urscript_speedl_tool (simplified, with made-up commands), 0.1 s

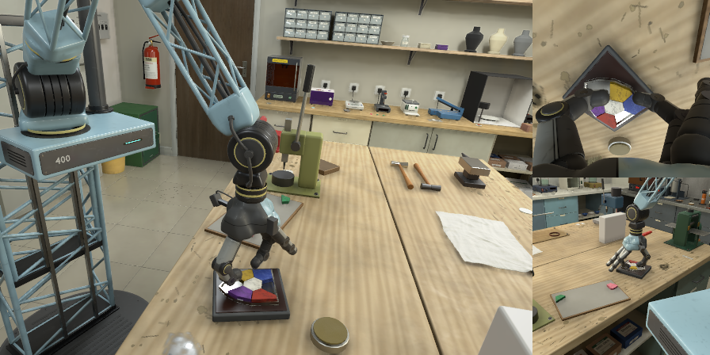R -8 471 600, 0 100 0, 64 0 77, 35, tips 0 -30 157, 30 122 159, 0 28 160, -30 122 159. Camera 509, 3 39 92, 100 -7 0

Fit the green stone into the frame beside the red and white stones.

speedl(in_tool([0.000, 0.000, 0.000, 0.00, 0.00, 0.00]), a=5)
rq_move(196)
set_thumb([0.000, 0.000, 0.000])
set_index([0.000, 0.000, 0.000])
set_middle([0.000, 0.000, 0.000])
set_ring([0.000, 0.013, -0.016])
